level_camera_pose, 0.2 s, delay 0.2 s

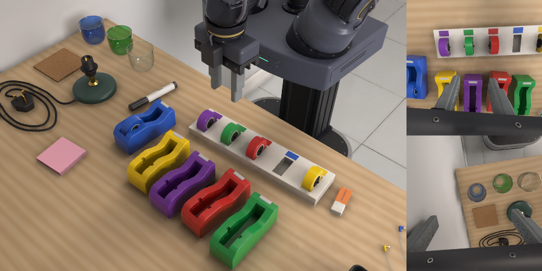R -318 435 1103, 0 100 0, 68 0 -74, 110. L 23 552 640, 1 100 0, 69 0 -73, 42. Camera 743, -3 73 69, 100 3 0
R421609526500600500568500426110 L506638410501600500569500427042

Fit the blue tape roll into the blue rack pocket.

R420609526 L484643415500600500569500428042
